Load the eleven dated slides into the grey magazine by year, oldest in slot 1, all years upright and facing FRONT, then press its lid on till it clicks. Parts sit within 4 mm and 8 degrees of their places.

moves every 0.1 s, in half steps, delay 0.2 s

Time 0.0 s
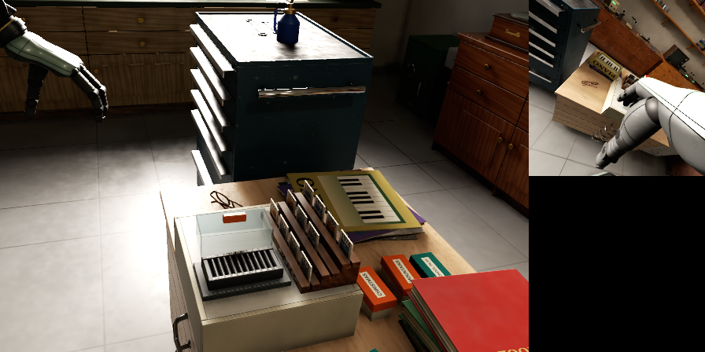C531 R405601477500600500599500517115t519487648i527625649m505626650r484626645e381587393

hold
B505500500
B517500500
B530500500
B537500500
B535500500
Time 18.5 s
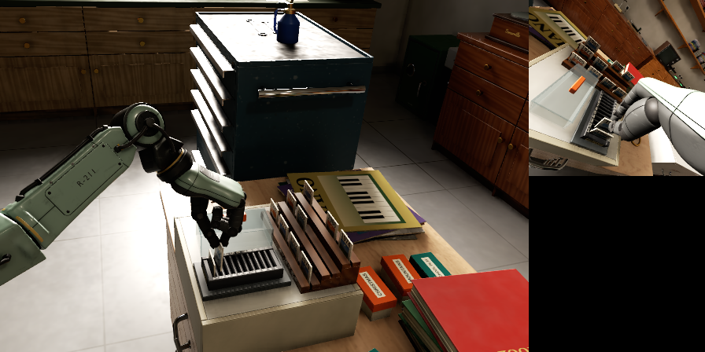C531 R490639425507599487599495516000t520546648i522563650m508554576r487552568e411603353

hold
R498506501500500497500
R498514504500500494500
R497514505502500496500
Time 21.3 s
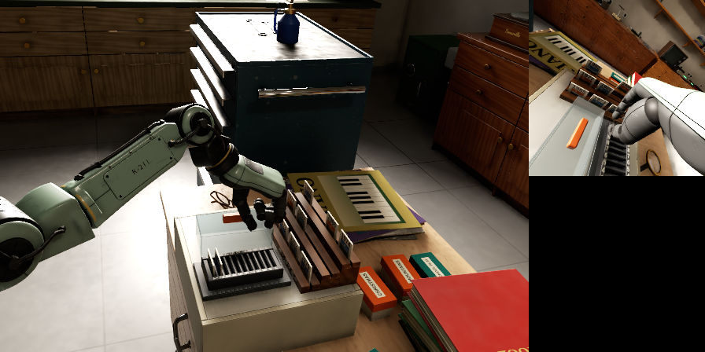C531 R510641445508600501598492516004t519540648i521573651m508553588r487549579e423598367

R545506546
R524508524
R507506508
hold
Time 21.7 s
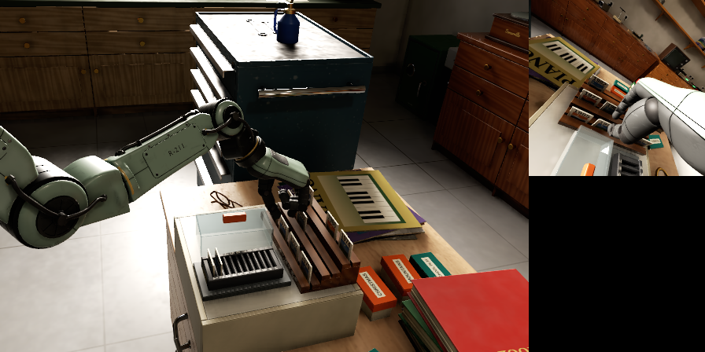C531 R522643457508600502598492516004t519540648i521573651m508553589r487549580e433591379

hold
R500518500i500497500
R500532500t500504501i500494500
R500526500499498498500i500494500
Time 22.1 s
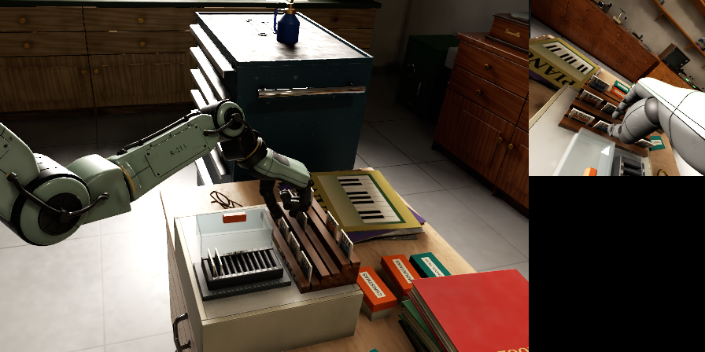C531 R522644457509600502598491516004t519540648i521573651m508553589r487549580e434590380

R500510500t500505500i501493500
Rt500506500i501494500
Rt500506499
R500500500t500502499i500497499
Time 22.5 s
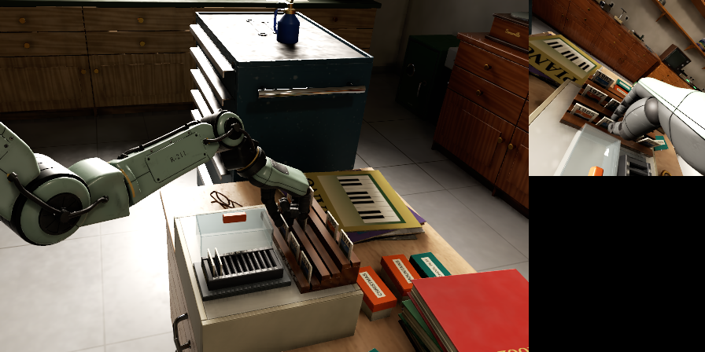C531 R522648457509600502598491516000t519544649i522566651m508553589r487549580e434590380

R500498500t501504498i501493498m500500499r500500499
R500484500t501508497i502489496m500499496r500500496
R499468498t501511497i502488496
R495452494m500500496r500500496
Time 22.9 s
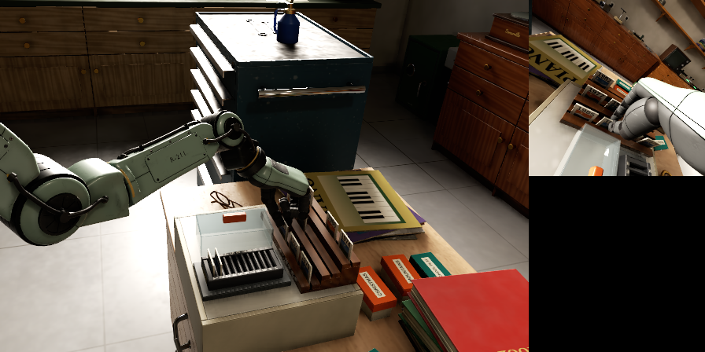C531 R522648457509600502598491516000t520546649i522564651m508553589r487549579e434590380

R491444489m500500496r500500497
R480446480498500501500m500500496r500500497
R471458470496500501500m500500496r500500497
R460474458493502501500m500500496r500501497
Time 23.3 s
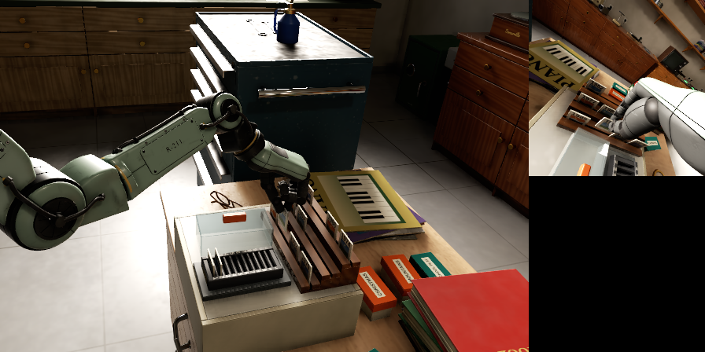C531 R520637456510600502598490516000t519546649i522563651m508552583r487549574e433591379

R450490448491502502500
R442504439489500502500m500500497r500501497
R438514435489500502500
R437520433489502502500m500501498r500501497
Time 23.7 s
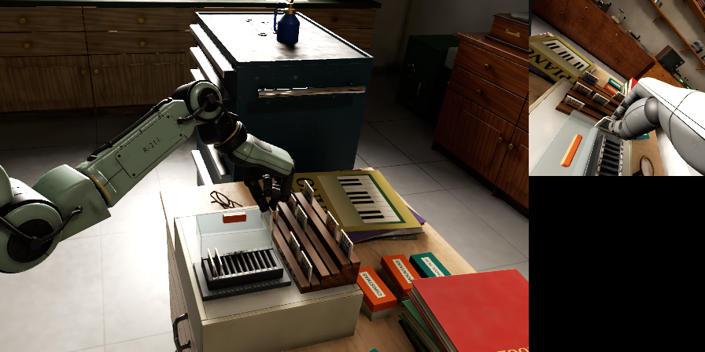C531 R511632446509600497598492516000t519546649i522563651m508552579r487550571e427595372

R438522435489502502500
R446524444491500502500
R458522455491500502500
R476516473
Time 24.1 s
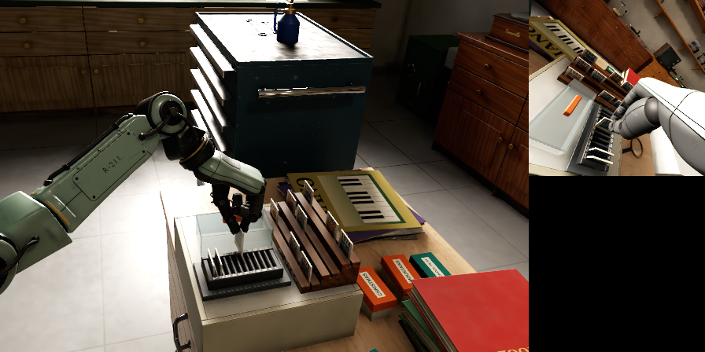C531 R499635433508599490598493516000t519546649i522563651m508553577r487551568e416601361

R493510492
hold
hold
R500500500
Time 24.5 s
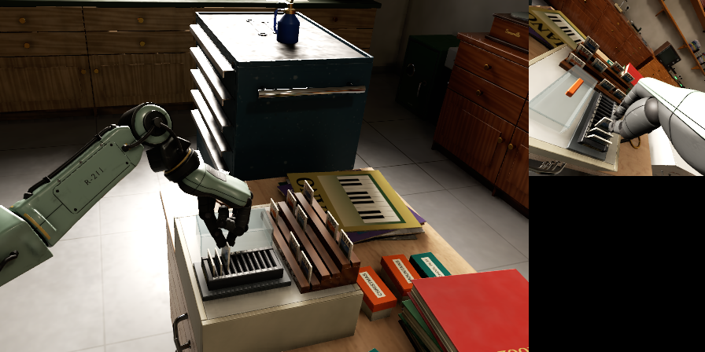C531 R493639426508599487599495516000t519546649i522563651m508553576r487551567e412602355

hold
R500502500
R500508503
R498514504500498503500
R498512504
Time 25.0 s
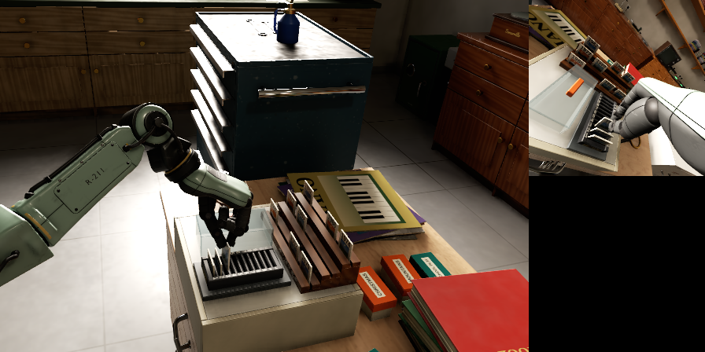C531 R493640426507599487599495516000t519546649i522563651m508553576r487551567e412602355

R498508501504500502500
R500510494514500504500
R502512487519500507500
R502506490514502504500
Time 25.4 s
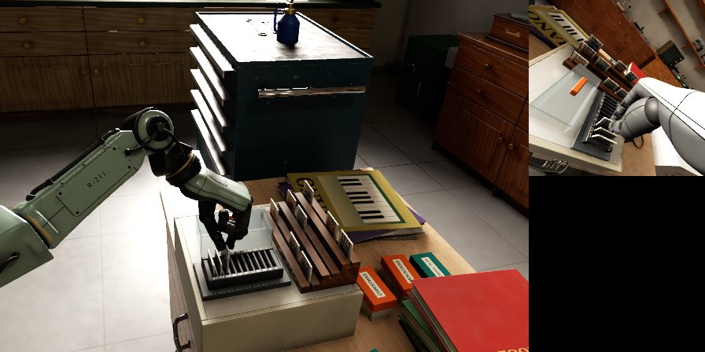C531 R492642427506599489599496517000t519546649i522563651m508553576r487551567e412602355

hold
hold
hold
hold
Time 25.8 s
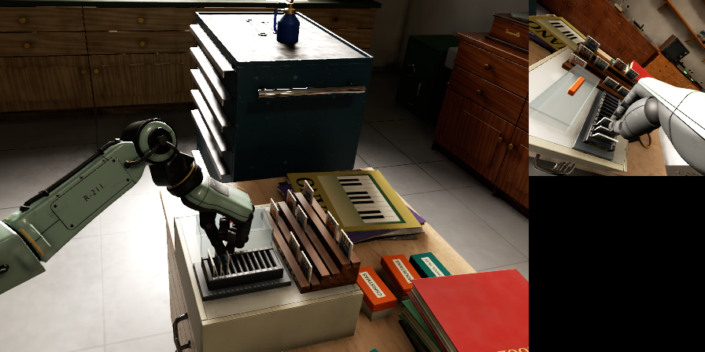C531 R493643426503600497599497516000t519546649i522563651m508553576r487551567e410603351

R502504496503500503500t501505498i501495498
R502508493505500503500t500501500i500499500
Rt500499500i500501500
hold
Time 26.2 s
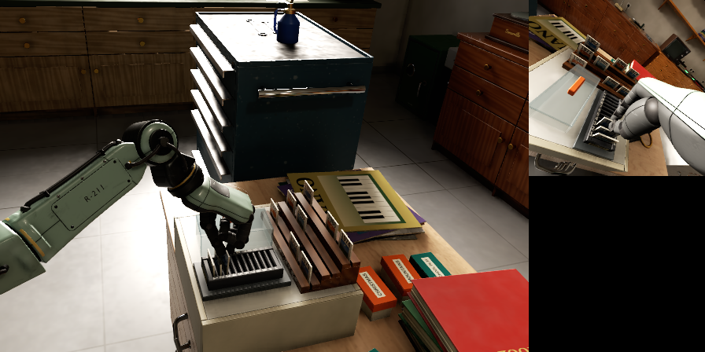C531 R493644425502600498599498516000t519546649i522564651m508553576r487551567e410603351

Rt500499500i500501500
R499500498t500498500
R499492498t500495500i499508500m500500501r500500501
R503484500t500492500i498517500m500499506r500498506
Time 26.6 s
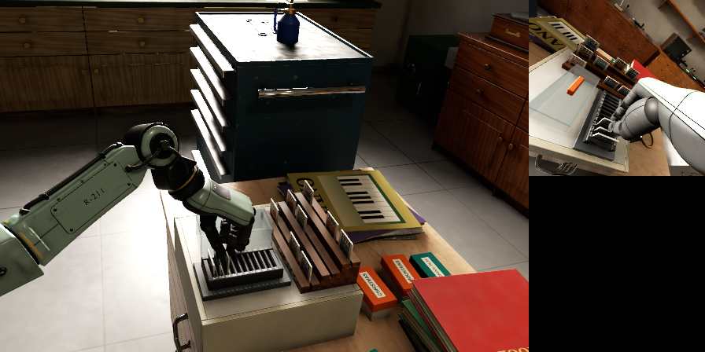C531 R493644425502600499599498516000t519545649i522563651m508553576r487551567e410603350

R527480503t500492500i498515499m500500507r500499506
R555480508500500497500t500497500i499504499m500497506r500499507
R579482511502500496500t500502500i500496500m500500506r500499506
R594482514502500496500m500500506r500499505
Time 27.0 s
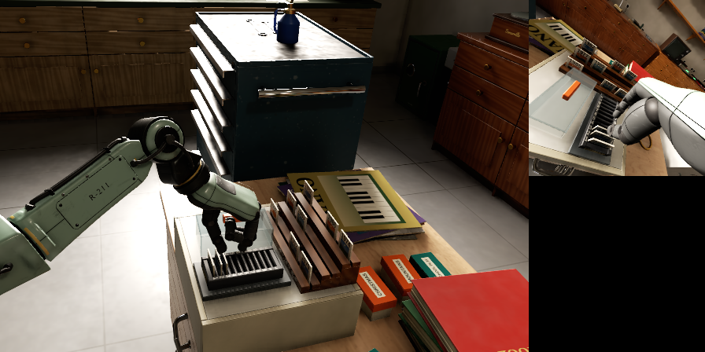C531 R497641426502600499599498516009t519537649i521578650m508553583r487549573e412603352

R598482513502500496500r500500503
R598482513502500496500r500500502
R598484513502500496500
R597484514503500495500
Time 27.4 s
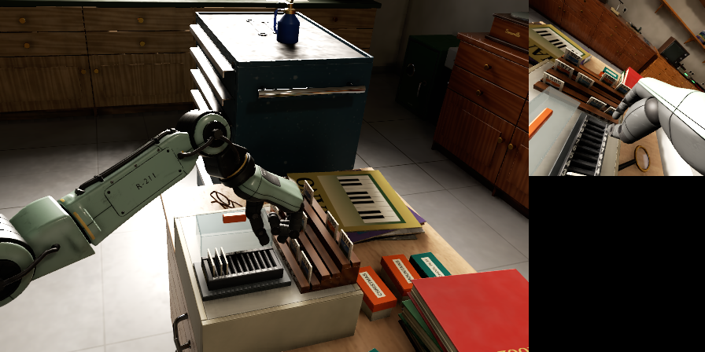C531 R517637428504600500599496516004t519540649i521573650m508552589r487549579e423600360

R597486514502500493500
R596486512
R584488512502500496500
R566494509
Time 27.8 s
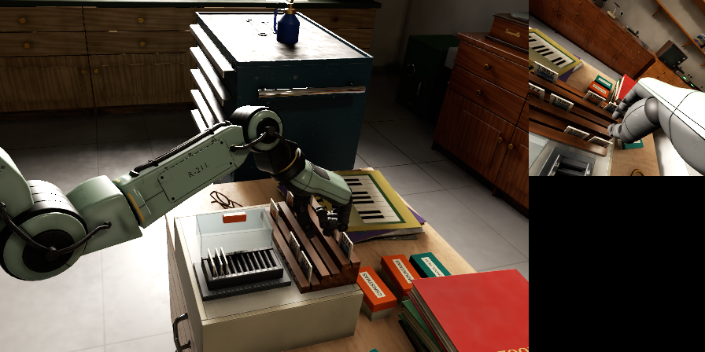C531 R539634431507600501598493516004t519540649i521573650m508552589r487548580e437594368

R535500504502500496500
R510502502
hold
hold
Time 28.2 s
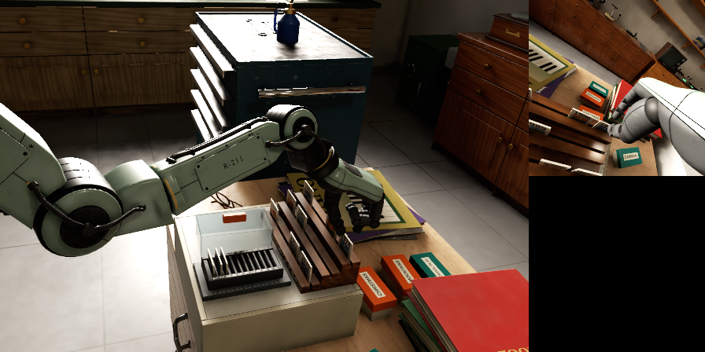C531 R551633433508600502598491516004t519540649i521573650m508552589r487548580e447587373

R500502500
hold
R500504500t500502500i500497500
R500516500t500506500i501494500
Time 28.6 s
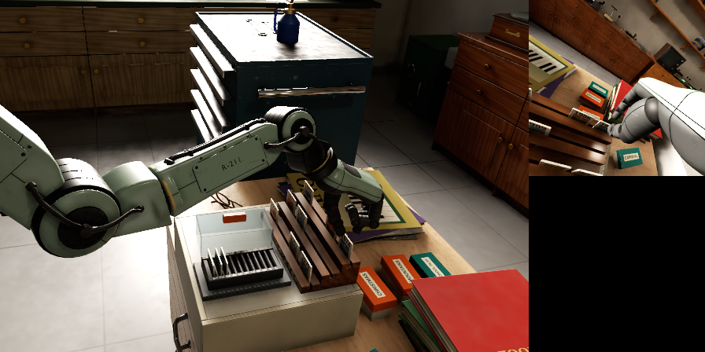C531 R551634433509600502598491516004t519540649i521573650m508552589r487548580e447587372

R500528500i501494500
R500524500t500506500i501494500
R500512500t500505500i501494500
Rt500502499i500496499
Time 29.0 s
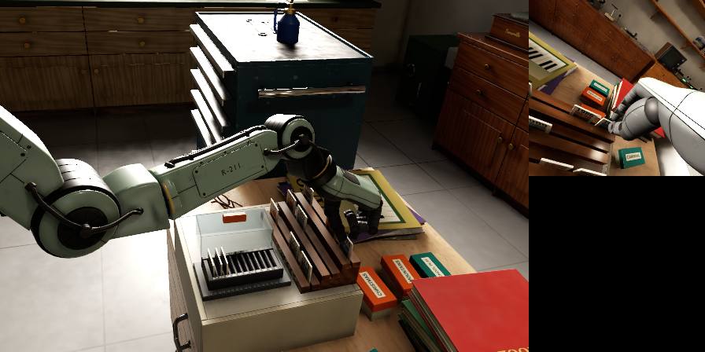C531 R551638433509600502598491516000t519545649i522567651m508552589r487548580e447588372

Rt501504498i501495498m500500499r500500499
Rt501508497i501492497m500500497r500500496
R500498500t502511496i502490496m500500496
R500484500t501510497m500500496r500500496
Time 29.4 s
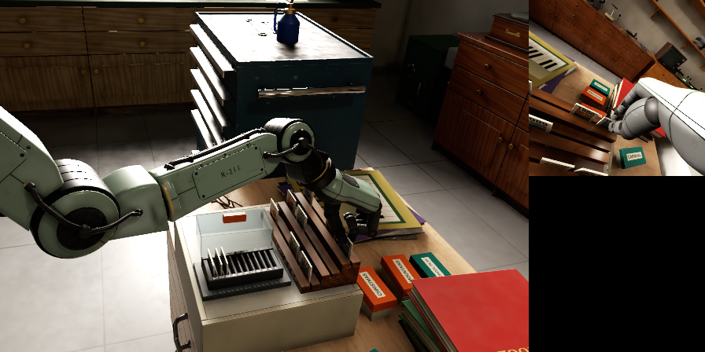C531 R551639433509600502598491516000t519546649i522564650m508552589r487548579e447588372

R494470500m500500496r500500497
R475470498498500501500m500500496r500500497
R448482495496500501500m500500496r500500497
R425492493493500501500m500500496r500501497
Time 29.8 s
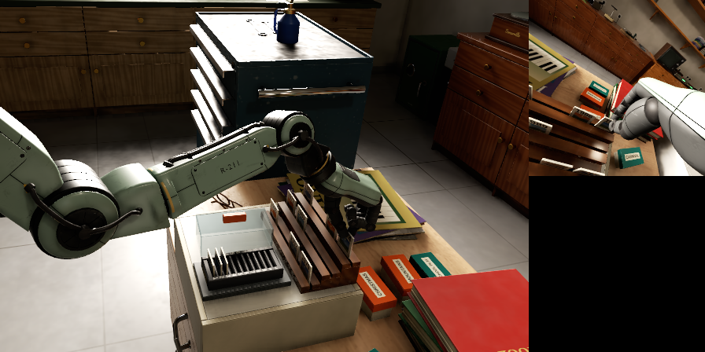C531 R550634433509600502598491516000t519547648i523564650m508552583r487548574e446588372

R411498492493500501500
R406506492491500502500m500500497r500501497
R406510489491500502500
R407514491491502502500m500501498r500501498
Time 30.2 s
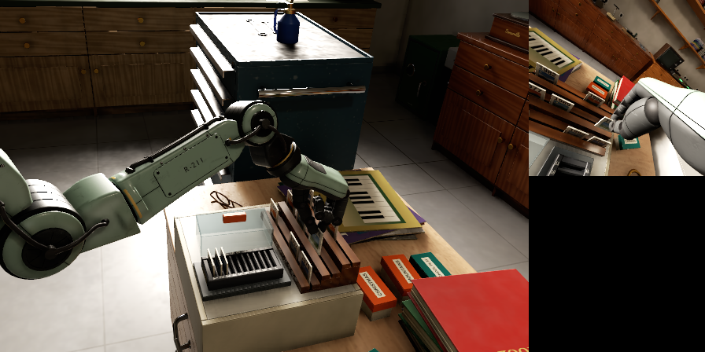C531 R533633431509600498598491516000t519547648i523564650m508552579r487549571e436594369

R406516492491502502500
R406516492491500502500m500502499r500502499
R407516491491500502500
R420514493491500502500
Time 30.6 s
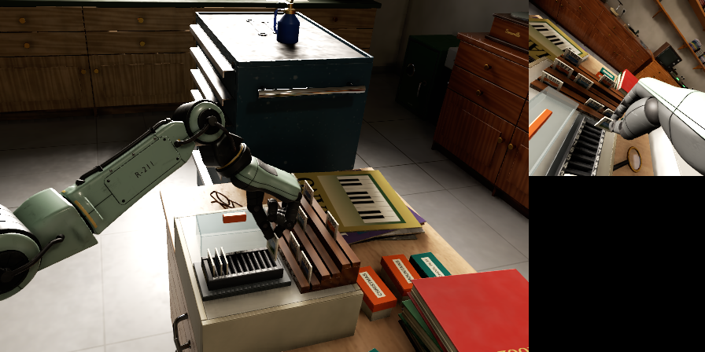C531 R512636429508599492598493516000t519547648i523564650m508553577r487550568e423599363

R437514494494500502500
R465512496
R489508499
hold
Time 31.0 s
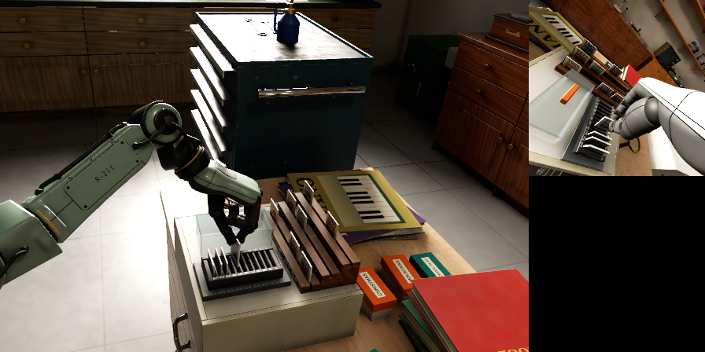C531 R496639427508599487599494516000t519547648i523564650m508554576r487552568e414602357

R501502502
hold
hold
R498506501499500498500
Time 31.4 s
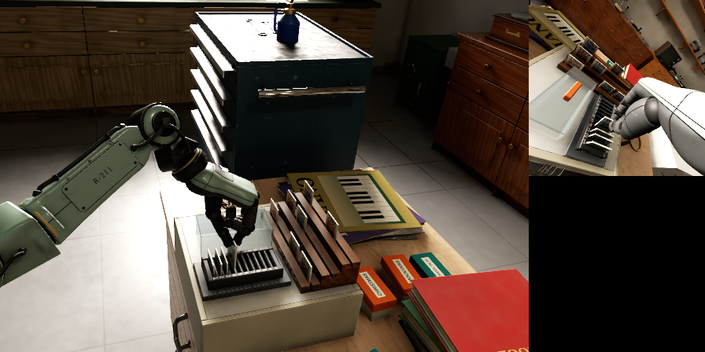C531 R496639427507599487599495516000t519547648i523564650m508555576r487552568e414602357

R495512504
R495514504
R498510501503500500500
R502508493513500502500
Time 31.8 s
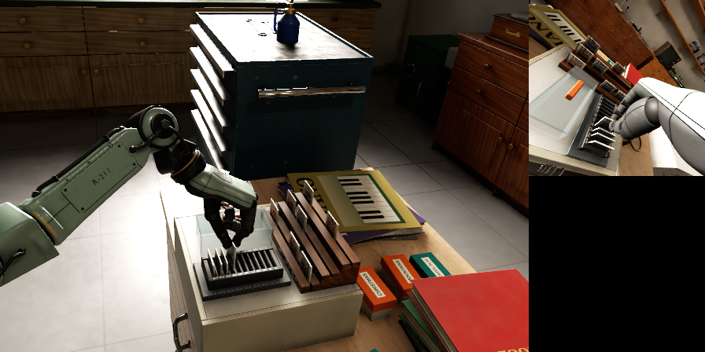C531 R495641428508599486599494516000t519547648i523564650m508555576r487552568e413602357

R504510486521502506500
hold
R500502497504500502500
hold
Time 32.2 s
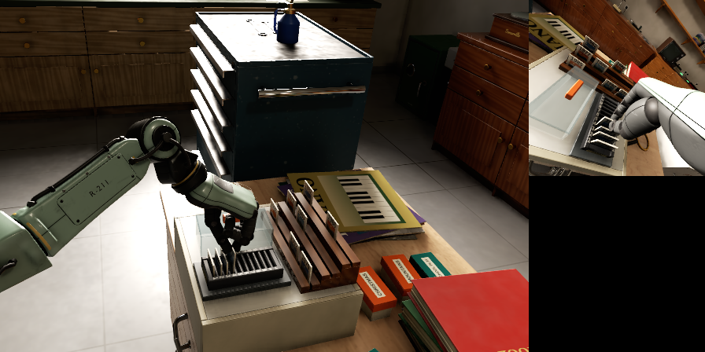C531 R495643426505600496599496515000t519547648i523564650m508555576r487552568e412603353

R500500500
Rt502507498i501493498
R502502496503500500500t500502499i500498499
R500506494506500500500t500499500i500500499
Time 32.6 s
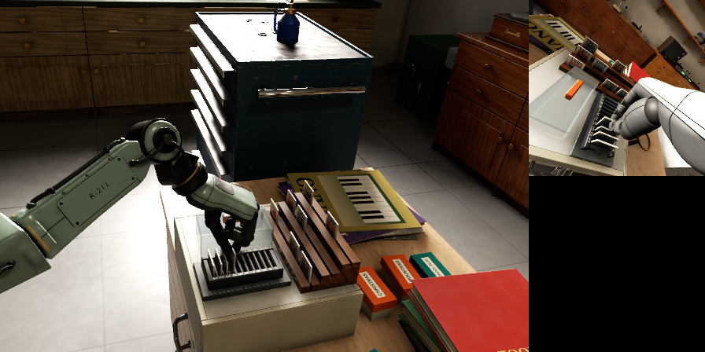C531 R495643427505600496599496515000t519547648i523564650m508555576r487552568e412603353

R499506496i500501500
R502504499t500499500
Ri500501500
R500498500t500496500i500502499
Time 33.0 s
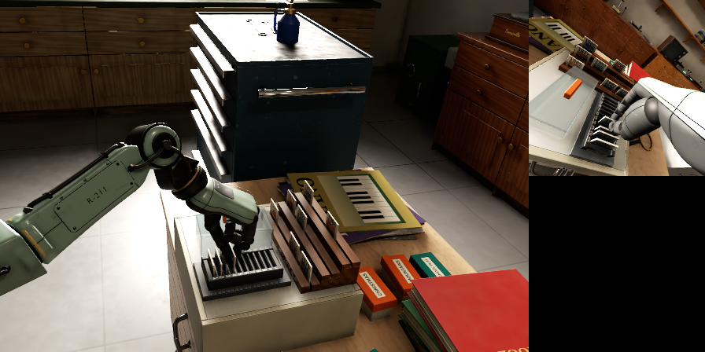C531 R495644426505600499599496515000t519547648i522567650m508555576r487552568e411603351

R500490500t500493500i499506499m500499503r500499503
R501482504t500491500i499506500m500499504r500499506
R514482525t500494501i499504501m500498509r500499506
R529486546t500499501m499500506r500499506
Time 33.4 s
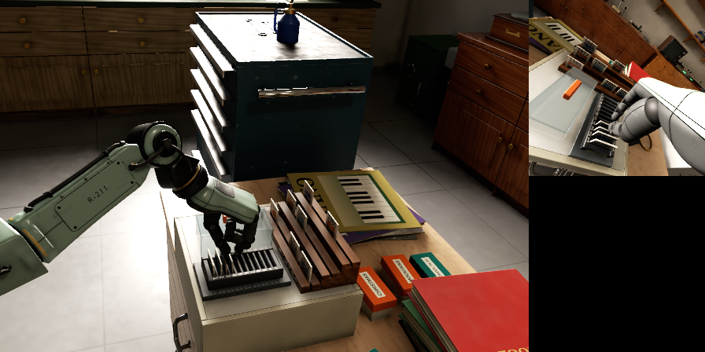C531 R496643426504600499599496515001t519542648i522570649m508554578r487551569e411603351

R542490567502500499500m499502505r500498505
R551490580t500502500m500500503r500498505
R552490584503498497500m500500503
R552492584
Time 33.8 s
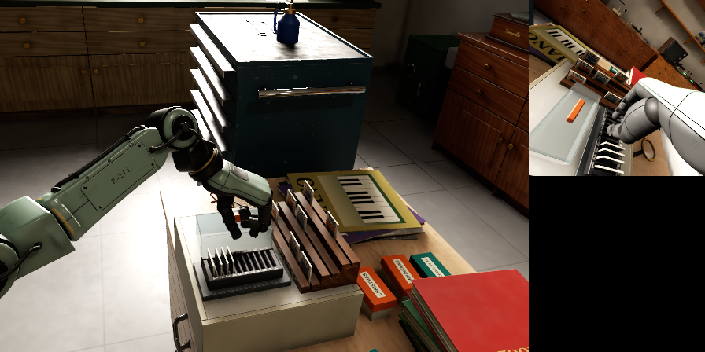C531 R503640438505600499599495515005t519539649i521573650m508554585r487549577e417601360

R552494584502500496500m500500502
R552492584502500496500
R551494583503498497500m500499501
R551496580505498496500m500499501
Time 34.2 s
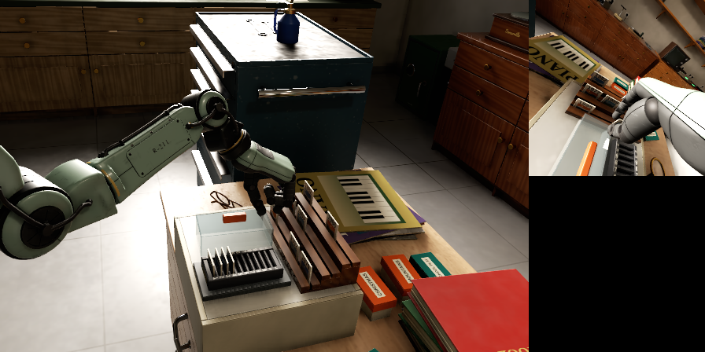C531 R514639456507600500599494515004t519540649i521573650m508553588r487548579e429593376

R545498570
R536498556
R520502535503500497500
R506504513
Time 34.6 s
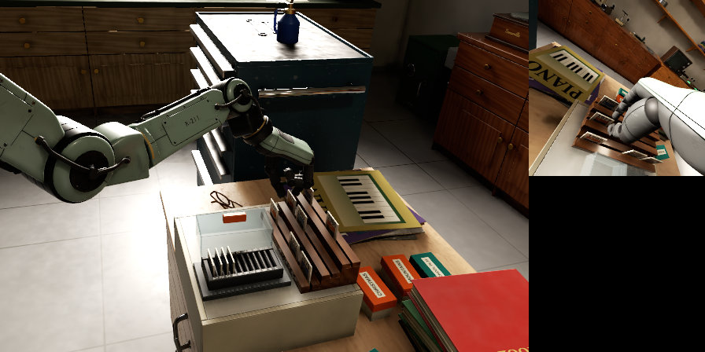C531 R525638473508600501598492516004t519540649i521573650m508552590r487548579e440581392

R500504500
hold
hold
hold
